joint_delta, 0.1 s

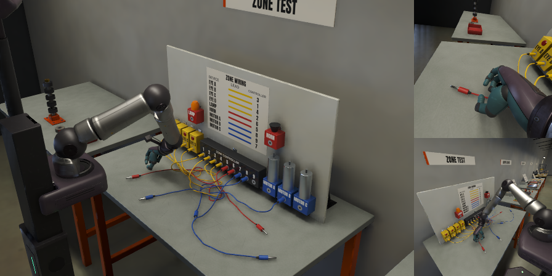R joints 25 67 34 95 20 39 -83, 452 151 49, -43 18 -88, 37 93 1, 14, tips 17 27 106, 17 67 108, 6 44 74, -10 40 66, -21 39 59. Torso joints 798. Base. Camera -447 -1404 1077, 56 69 -45, 77 -64 -2

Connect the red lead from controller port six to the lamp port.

R492504496495493505500500t500500500i500500500m500500500r500500500l501500499 B500500500
